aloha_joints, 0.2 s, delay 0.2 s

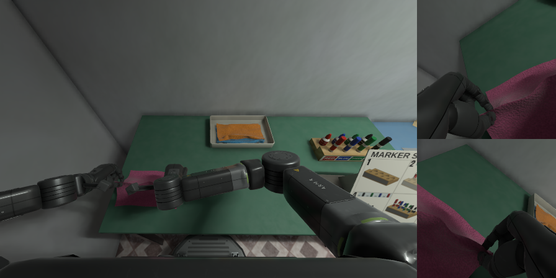R joints 53 -1 -97 101 15 -94 101, 315 140 81, 0 9 -100, 100 5 0, 0, tips 16 40 123, 16 55 124, 7 45 63, -10 43 56, -22 42 51. L joints 51 88 -96 125 16 -32 82, 316 345 82, -1 -13 -99, -100 -1 1, 0, tips 17 -41 123, 18 -56 124, 7 -45 63, -10 -43 56, -22 -42 51. Torso joints 393. Base. Head 0 52. Camera 66 4 678, 62 0 -79, 0 -100 0
[0.892, 1.536, -1.671, 2.187, 0.276, -0.566, 1.439, 0.00, 0.017, -0.041, 0.123, 0.018, -0.056, 0.124, 0.007, -0.045, 0.063, -0.010, -0.043, 0.056, -0.022, -0.042, 0.051, 0.924, -0.019, -1.688, 1.770, 0.266, -1.648, 1.754, 0.00, 0.016, 0.040, 0.123, 0.016, 0.055, 0.124, 0.007, 0.045, 0.063, -0.010, 0.043, 0.056, -0.022, 0.042, 0.051, 0.393, 0.000, 0.000, 0.000, 0.001, 0.907]

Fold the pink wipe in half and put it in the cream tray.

[0.925, 1.584, -1.631, 2.239, 0.404, -0.590, 1.336, 0.00, 0.018, -0.056, 0.117, 0.018, -0.042, 0.119, 0.007, -0.045, 0.063, -0.010, -0.044, 0.055, -0.022, -0.042, 0.051, 0.950, -0.023, -1.644, 1.818, 0.299, -1.706, 1.732, 0.00, 0.017, 0.055, 0.116, 0.019, 0.041, 0.118, 0.007, 0.044, 0.063, -0.010, 0.042, 0.056, -0.021, 0.041, 0.051, 0.393, 0.000, 0.000, 0.000, 0.001, 0.907]
